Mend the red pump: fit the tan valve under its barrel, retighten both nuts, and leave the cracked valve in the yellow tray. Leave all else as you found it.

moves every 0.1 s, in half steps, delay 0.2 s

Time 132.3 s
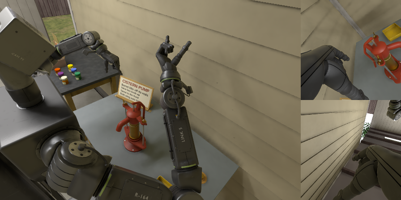C541 R529552383547424545438508578060t513489603i513588604m505537563r492534555l482532550e527623283 L457617440513599494410514541060t513511603i513412604m505463563r492466556l482467550e364606452

R550640515448486638500e502476478
R522646505444490632500e502474481
R498648493441492624500
R475642480437494616500
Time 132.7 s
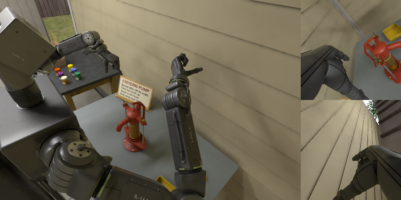C541 R543575387578494563438476575060t513489603i513588604m505537563r492534555l482532550e527619279 L457617440513599494410514541060t513511603i513412604m505463563r492466556l482467550e364606452

R460630467436494608500
R446612456438494599500e503470490
R439592448441494589500e503472490
R436570443444494578500e502476491
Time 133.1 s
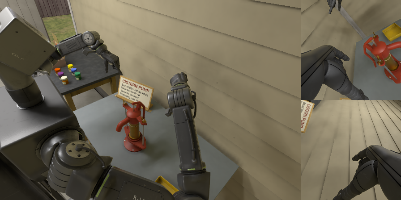C541 R538603383551568552457468584060t513489603i513588604m505537563r492534555l482532550e528614276 L457617440513599494410514541060t513511603i513412604m505463563r492466556l482467550e364606452

R437552441450494568500e501482496
R442536445456494557500e501482496
R448524453464494548500e501488496
R457514460471494539500e501488498
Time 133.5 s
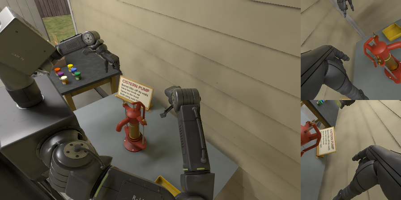C541 R526615373516595528466479591060t513489603i513588604m505537563r492534555l482532550e528610274 L457617440513599494410514541060t513511603i513412604m505463563r492466556l482467550e364606452

R468508469477494528500
R479504478486496517500
R489500488492498509500
hold
